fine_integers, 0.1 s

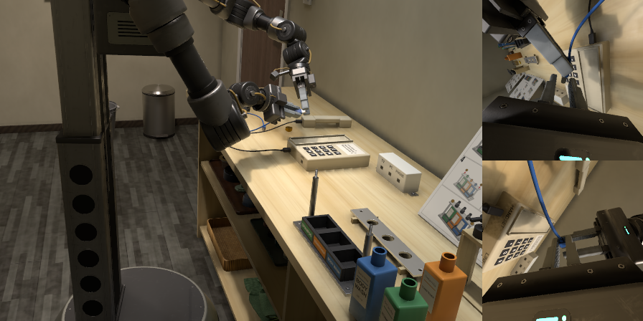R 505 115 138, 84 39 -36, -6 75 66, 13. L 536 117 149, 5 -75 -66, 33 64 -69, 24. Base. Camera 185 -1371 615, 10 91 -40, 100 -8 5
50512,11507,13847,3581,20003,7957,1277,53626,11733,14851,4260,26697,-11870,2377,0,0,0

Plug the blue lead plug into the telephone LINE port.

50523,11493,13850,3568,19999,7959,0,54756,13110,16294,3982,26907,-11457,2377,-7,0,4
